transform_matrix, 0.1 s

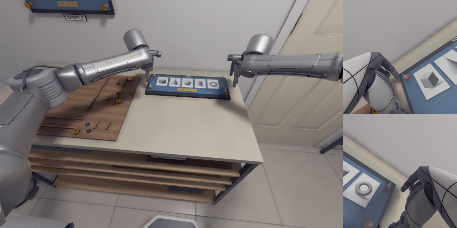R 802 -231 71, 0 0 -100, 100 -3 0, 53, tips 11 3 134, 15 98 135, 7 47 79, -11 44 71. L 802 195 69, -1 0 -100, -100 -5 1, 54, tips 11 -3 134, 15 -98 135, 7 -47 79, -11 -44 70. Base. Camera 135 8 515, 66 7 -75, 11 -99 0
right matrix: 0.034 0.999 0.002 0.802 0.999 -0.034 -0.001 -0.231 -0.001 0.002 -1.000 0.071; gripper: 0.053; thumb: 0.011 0.003 0.134; index: 0.015 0.098 0.135; middle: 0.007 0.047 0.079; ring: -0.011 0.044 0.071
left matrix: 0.045 -0.999 -0.007 0.802 -0.999 -0.045 0.004 0.195 -0.004 0.007 -1.000 0.069; gripper: 0.054; thumb: 0.011 -0.003 0.134; index: 0.015 -0.098 0.135; middle: 0.007 -0.047 0.079; ring: -0.011 -0.044 0.070
base: 0.000 0.000 0.000

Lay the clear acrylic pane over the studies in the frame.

right matrix: 0.036 0.999 0.003 0.803 0.999 -0.036 0.003 -0.224 0.003 0.003 -1.000 0.070; gripper: 0.052; thumb: 0.011 0.005 0.134; index: 0.017 0.097 0.136; middle: 0.007 0.047 0.078; ring: -0.011 0.044 0.070
left matrix: 0.048 -0.999 -0.006 0.801 -0.999 -0.048 -0.001 0.192 0.001 0.006 -1.000 0.068; gripper: 0.052; thumb: 0.011 -0.004 0.134; index: 0.017 -0.097 0.135; middle: 0.007 -0.047 0.078
